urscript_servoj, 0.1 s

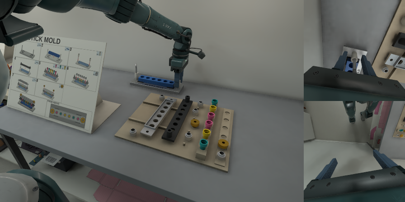R joints -39 137 81 112 -46 100 -110, 317 -153 492, 0 0 -100, 0 100 0, 110. L joints 33 76 -59 42 -79 65 -60, 303 718 43, 0 0 -100, -33 -95 0, 43. Torso joints 492. Base. Camera 246 -42 425, -7 84 -54, 100 8 0
servoj([-0.6866, 2.3977, 1.4204, 1.9494, -0.7990, 1.7534, -1.9124]) # right
rq_move(0) # right
servoj([0.5767, 1.3270, -1.0312, 0.7276, -1.3726, 1.1259, -1.0402]) # left
rq_move(156) # left
set_torso([0.492])
set_base([0.000, 0.000, 0.0000])

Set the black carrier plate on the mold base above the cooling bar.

rq_move(135) # left
